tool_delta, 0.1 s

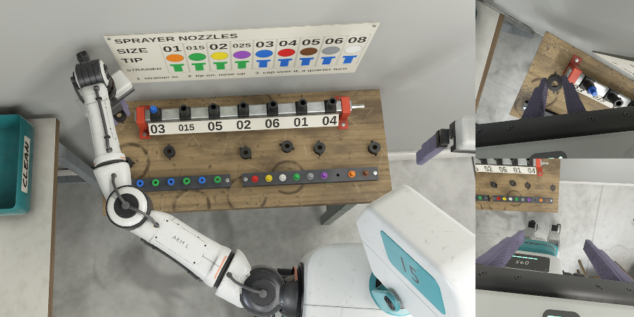R 394 905 230, 0 100 0, 100 0 -6, 128. L -323 1278 446, 0 100 0, 78 0 63, 30. Base. Camera 1399, -1 97 25, 100 1 0

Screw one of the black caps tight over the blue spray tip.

R500500500 L487526468500500490490 B500500500
